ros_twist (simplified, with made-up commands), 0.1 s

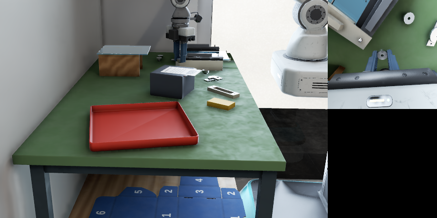R 525 12 58, -1 0 -100, -74 67 0, 22. Base. Camera 428 1509 402, 10 -93 -34, -99 -11 0

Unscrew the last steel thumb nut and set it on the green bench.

twist: {linear: {x: -0.004, y: -0.003, z: -0.105}, angular: {x: 0.00, y: 0.01, z: -1.73}}
gripper: {position: 0.017}
cmd_vel: {linear: {x: 0.000, y: 0.000}, angular: {z: 0.00}}
